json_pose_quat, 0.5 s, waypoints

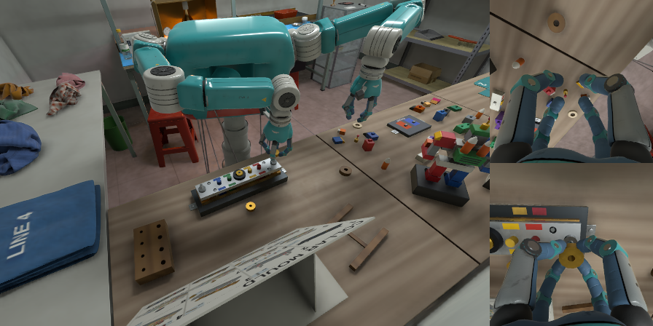R 359 107 107, -10 -3 -99, 40 91 -7, 22, tips 0 -17 122, 17 0 122, 0 18 122, -18 0 122. L 308 379 186, -1 0 -100, 7 -100 0, 31, tips 0 22 123, 22 0 123, 0 -22 123, -22 0 123. Base. Camera 896 -35 576, -73 6 -68, 11 99 -3
{"right": {"position": [0.359, 0.107, 0.107], "rotation": [0.045, -0.206, -0.977, 0.026], "gripper": 0.022, "thumb": [0.000, -0.017, 0.122], "index": [0.017, 0.000, 0.122], "middle": [0.000, 0.018, 0.122], "ring": [-0.018, 0.000, 0.122]}, "left": {"position": [0.308, 0.379, 0.186], "rotation": [0.001, 0.999, 0.037, -0.003], "gripper": 0.031, "thumb": [0.000, 0.022, 0.123], "index": [0.022, 0.000, 0.123], "middle": [0.000, -0.022, 0.123], "ring": [-0.022, 0.000, 0.123]}, "base": [0.000, 0.000, 0.000]}

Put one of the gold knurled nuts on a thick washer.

{"right": {"position": [0.358, 0.105, 0.087], "rotation": [0.035, -0.206, -0.978, 0.023], "gripper": 0.007, "thumb": [0.000, 0.003, 0.110], "index": [-0.011, 0.000, 0.103], "middle": [0.000, -0.010, 0.103], "ring": [0.009, 0.000, 0.104]}}
